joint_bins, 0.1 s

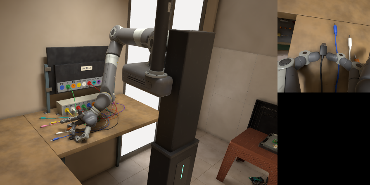R joints 7 86 22 117 -31 -37 37, 376 304 10, 11 67 -74, 99 -1 14, 15, tips 0 -22 157, 30 125 157, 0 16 160, -30 125 157. Torso joints 984. Base. Camera -623 775 675, 69 -65 -33, -66 -74 8

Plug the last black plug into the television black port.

128 128 128 128 128 128 128 0 128 127 127 128 127 129 128 127 127 128 128 128 128 128 128 128
